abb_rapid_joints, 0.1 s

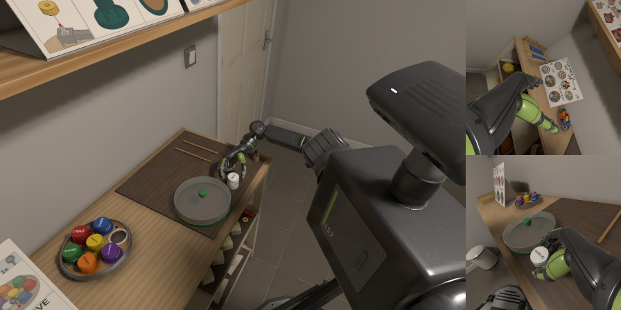R joints -44 35 57 92 113 -78 -22, 211 -481 52, 13 75 -65, 99 -17 1, 54, tips 16 12 124, 24 82 126, 7 81 125, -10 41 66, -22 39 60. L joints -1 28 45 134 79 -79 81, 391 305 300, 45 -89 -9, -84 -45 30, 96, tips 15 12 123, 21 -106 124, 4 -106 125, -13 -107 122, -28 -104 102. Torso joints 473. Base. Camera 404 241 795, -19 -74 -64, -98 21 4
T_ROB_R: MoveAbsJ [-44.3,34.8,56.5,92.4,112.8,-78.2,-21.8], vmax, fine, tool0;
T_ROB_R: g_MoveTo 54.1;
T_ROB_R: Set_thumb [15.6,12.5,124.3];
T_ROB_R: Set_index [24.0,81.8,125.5];
T_ROB_R: Set_middle [6.7,81.4,125.0];
T_ROB_R: Set_ring [-10.3,40.6,65.9];
T_ROB_R: Set_little [-21.6,38.6,59.6];
T_ROB_L: MoveAbsJ [-1.3,28.0,44.8,134.2,79.0,-79.2,80.5], vmax, fine, tool0;
T_ROB_L: g_MoveTo 96.0;
T_ROB_L: Set_thumb [15.0,12.0,123.1];
T_ROB_L: Set_index [21.1,-105.6,124.2];
T_ROB_L: Set_middle [4.0,-106.2,125.3];
T_ROB_L: Set_ring [-12.6,-106.9,121.5];
T_ROB_L: Set_little [-28.2,-104.4,102.2];
Set_torso [473.1];
Set_base [0.0,0.0,0.0];

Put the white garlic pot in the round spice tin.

T_ROB_R: g_MoveTo 40.4;
T_ROB_R: Set_thumb [14.6,17.5,124.3];
T_ROB_R: Set_index [24.0,70.8,125.5];
T_ROB_R: Set_middle [6.7,71.4,125.0];
T_ROB_R: Set_ring [-10.4,40.4,65.8];
T_ROB_R: Set_little [-21.0,39.3,59.0];
